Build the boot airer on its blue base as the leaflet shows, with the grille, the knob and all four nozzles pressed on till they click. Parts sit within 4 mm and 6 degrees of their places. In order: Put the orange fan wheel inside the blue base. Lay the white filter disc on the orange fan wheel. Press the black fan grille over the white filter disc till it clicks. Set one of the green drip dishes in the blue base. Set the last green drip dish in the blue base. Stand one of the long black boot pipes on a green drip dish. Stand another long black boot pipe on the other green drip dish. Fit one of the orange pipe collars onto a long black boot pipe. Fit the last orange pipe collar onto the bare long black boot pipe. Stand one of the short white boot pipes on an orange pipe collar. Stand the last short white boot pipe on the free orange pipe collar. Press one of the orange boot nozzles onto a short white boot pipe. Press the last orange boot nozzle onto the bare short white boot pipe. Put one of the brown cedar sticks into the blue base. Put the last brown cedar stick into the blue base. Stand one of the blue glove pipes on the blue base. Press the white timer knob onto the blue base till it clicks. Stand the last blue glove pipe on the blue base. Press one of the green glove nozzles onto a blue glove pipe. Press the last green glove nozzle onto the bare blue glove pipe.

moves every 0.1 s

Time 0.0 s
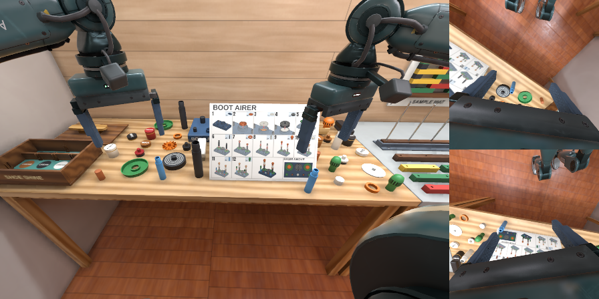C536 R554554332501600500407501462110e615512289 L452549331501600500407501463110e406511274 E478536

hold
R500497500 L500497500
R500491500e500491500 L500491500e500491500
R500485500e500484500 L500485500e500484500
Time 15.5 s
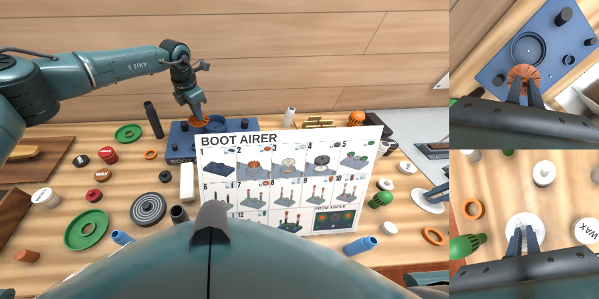C549 R658628310466594497491500600011e630541264 L481597376516598512562499422015e426534311 E497549

L530509522501486500500
L521513516501490500500
L510510509
L503504503
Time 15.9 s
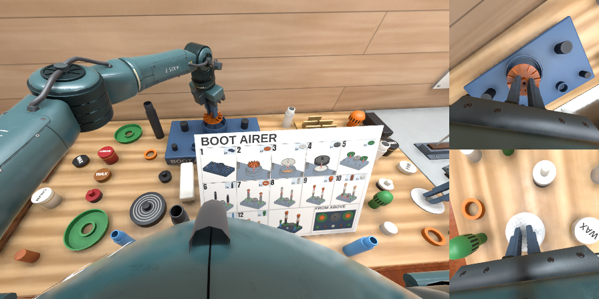C549 R658628310466594497491500600011e630541264 L491601383514598514574500433015e443538312 E497549

hold
L500500499500500500500
hold
hold
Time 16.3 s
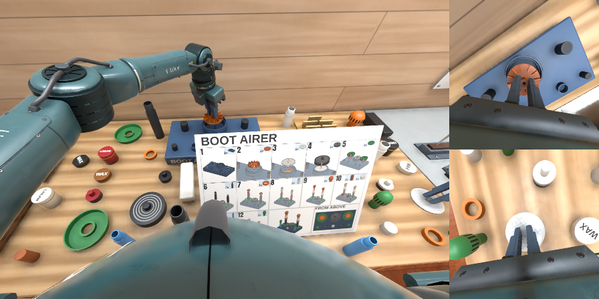C549 R658628310466594497491500600011e630541264 L491601383514598515574500433015e443538312 E497549

L502513502
L504524504
L503523502
L501513501
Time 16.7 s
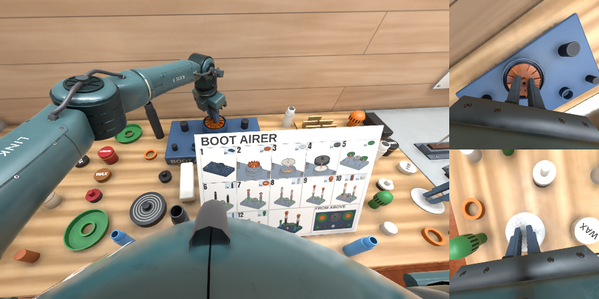C549 R658628310466594497491500600011e630541264 L492609384514598514574500433015e447542312 E497549

L500510500
L500512500
L500514500
L500514500
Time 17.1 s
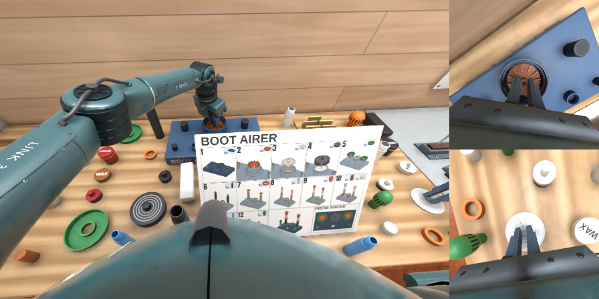C549 R658628310466594497491500600011e630541264 L492614384514598515574500433015e449545311 E497549

L500509500
L500504500
hold
hold
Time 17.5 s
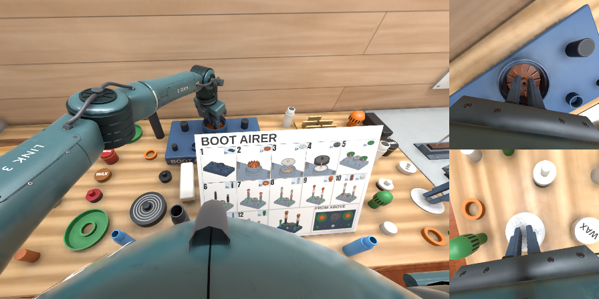C549 R658628310466594497491500600011e630541264 L492616384514598515574500433015e449547311 E497549

R499482502 L500501500500500501517
R496464505500501500500 L500499500
R488458514500503500500 L499497500500500500500
R479461522500504500500 L501496498499500499510
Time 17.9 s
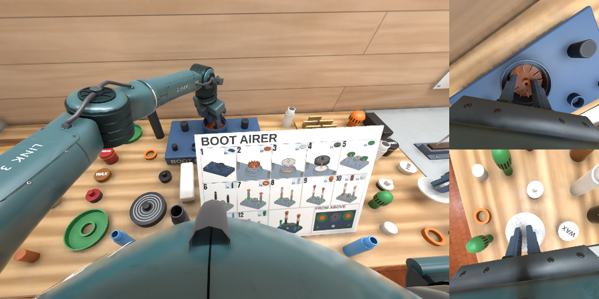C549 R654613315466594498494500600011e632537258 L491615385513598516574501433035e449546311 E497549

R472467529500505500500 L500489493
R468474531500506500500 L499483487499499500500
R467480530500506501500 L493486477499498499500
R470484527500506501500 L485493469499497499500
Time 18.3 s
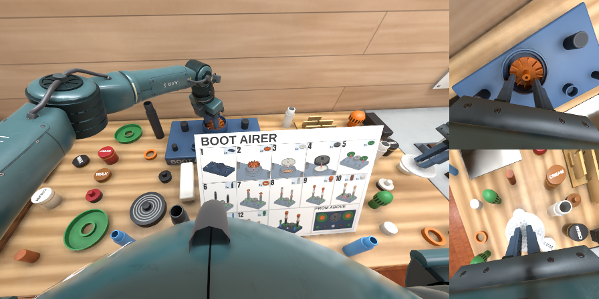C549 R641603328466594501503500600011e632535259 L488610379513598516576501435036e438541312 E497549

R469487528500506500500 L478497465499495500500e450482494
R463487531500507500500 L473500453497494501500e448481490
R460487531500508501500 L470499451499494500500
R459490532500508501500 L471500453499494500500
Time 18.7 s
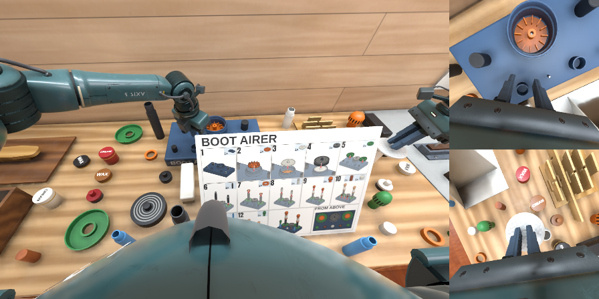C549 R625598342466594504514500599011e630533266 L477610360512598517581501442036e417534308 E497549

R458493532500509500500 L472501454499493500500
R457493531500509500500 L471501454499493500500
R457493530500509500500 L471502453499493500500
R456495529500509500500 L471503454499493500500e465493475
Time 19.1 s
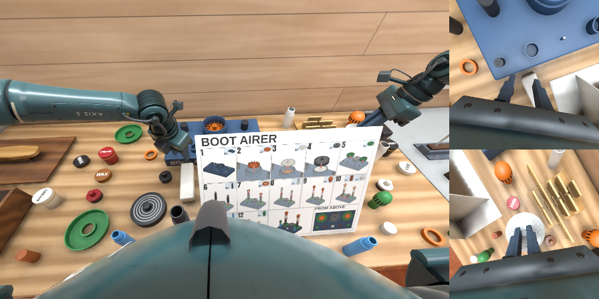C549 R606595356467594509527500596011e626531276 L465611340510598518587500451036e399531299 E497549

R455496528500509500500 L472503454500493500500e468494474
R454496527501509500500 L472503454500493500500
R454497526501510501500 L472503454499493500500
R453499525500510501500 L472505454499493500500
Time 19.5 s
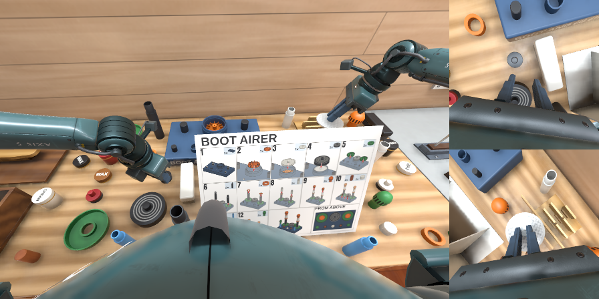C549 R585594368468594514541500591011e619529286 L452612320508598519592500460036e384530286 E497549

R452499523500510500500 L474506458500494500500
R452500521500510500500 L479507465500495500500
R451501520500510500500 L486506475499496500500e489502481
R451502519500511500500e472493524 L493503489e497499492
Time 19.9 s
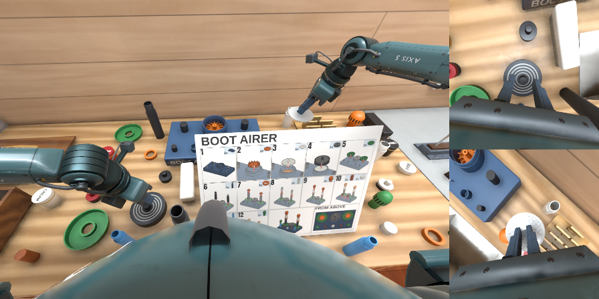C549 R564594378471594518554500584011e609527298 L444614307507598519594500467036e375532273 E497549

R450502517500511500500
R449502515500511500500 L500500500
R449503513500511500500
R450504511500511500500
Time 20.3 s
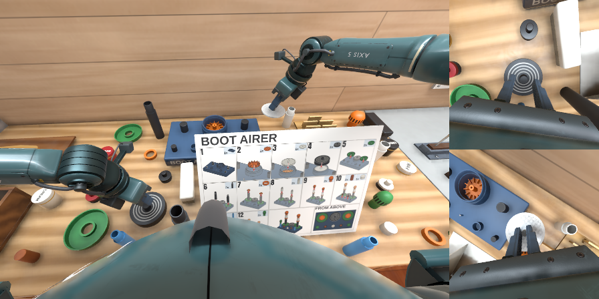C549 R541595384475594523567500574011e594525308 L444614307507598519594500467036e375532273 E497549

R449505508500511501500
R448505506500511500500
R448506504500511500500e458496513
R448506501501511500500
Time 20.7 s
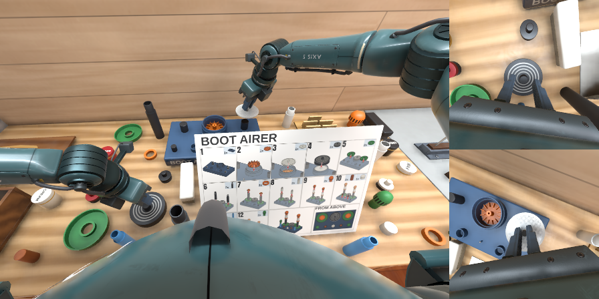C549 R518598387479594527579500562011e577524315 L444614307507598519594500467036e375532273 E497549

R449507498501512500500
R449508494500512500500
R453509491500510500500
R462509490500508500500
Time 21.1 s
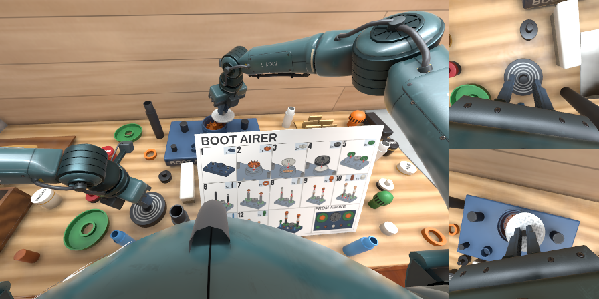C549 R497601384484594530588500548011e559524318 L444614307507598519594500467036e375532273 E497549

R474507492500506501500
R488503496
R498501499
hold
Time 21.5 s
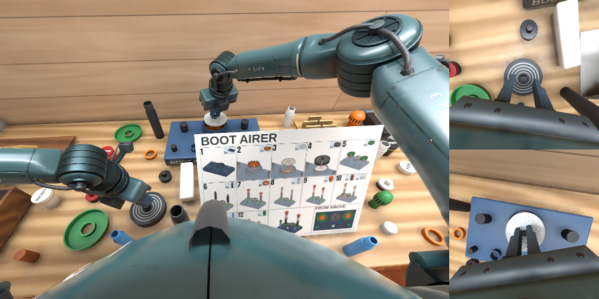C549 R492602382484594531590500545011e553525318 L444614307507598519594500467036e375532273 E497549

hold
R498504502
R496507504
R496509504
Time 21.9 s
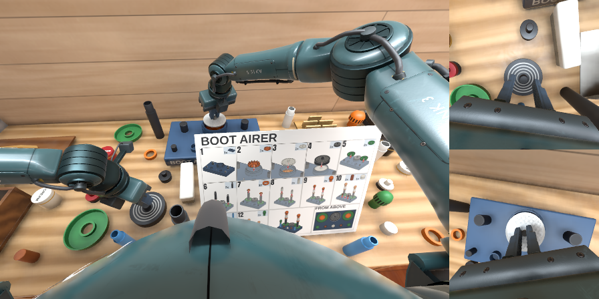C549 R491605383484594531589500545011e552527318 L444614307507598519594500467036e375532273 E497549

R498508503
R500508501
R500509500
R500510500
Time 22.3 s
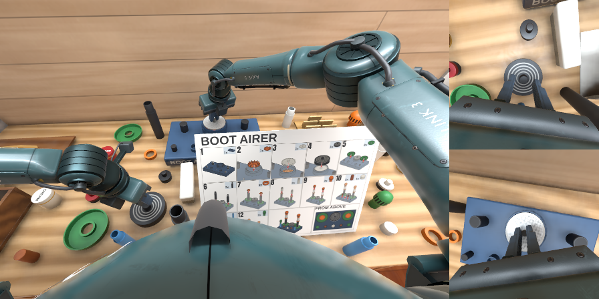C549 R491608384484594531589500545011e550530318 L444614307507598519594500467036e375532273 E497549

R500510500
R500506500
hold
hold
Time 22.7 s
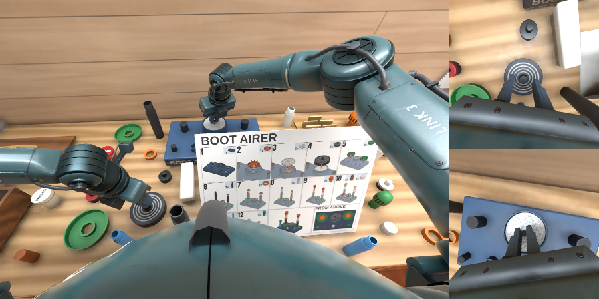C549 R491610384484594531589500545011e550531318 L444614307507598519594500467036e375532273 E497549

R500500500500500499517 L500510499
R500499500 L500520498
R500497500 L500521498
R501494500 L500517499500500501464
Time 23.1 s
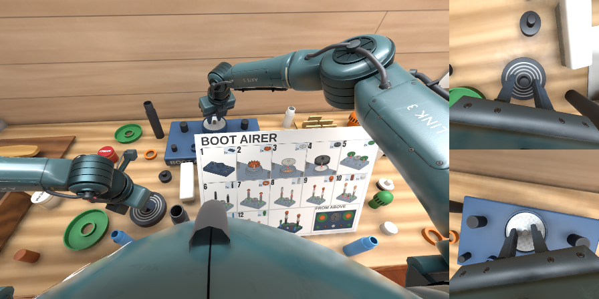C549 R491609384485594531589500545028e550531318 L444622306507598519594500467036e375535274 E497549

R504488498 L501510500
R510482496 L501504500
R522477492 L500501500
R534475487
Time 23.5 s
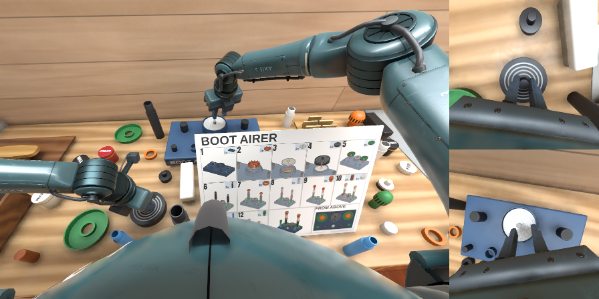C549 R498601381485594531589499545028e556524318 L444623306506598519594500467020e376537276 E497549

R540475484
R541476483e542472488
R542477483e542475485
R543477483e542480482 Le498503497
